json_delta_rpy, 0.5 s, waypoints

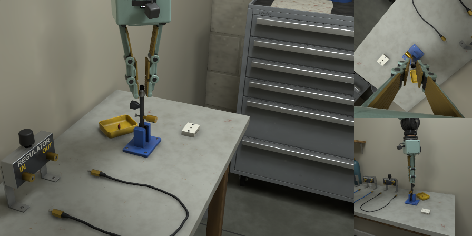R 780 -370 171, 0 0 -100, 80 60 0, 19. Camera 373 479 606, 30 -82 -48, -93 -36 3

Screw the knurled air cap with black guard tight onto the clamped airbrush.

{"arm": {"position": {"x": -0.5, "y": 0.0, "z": -0.1}, "rotation": {"roll": 0.0, "pitch": 0.0, "yaw": 47.3}}}
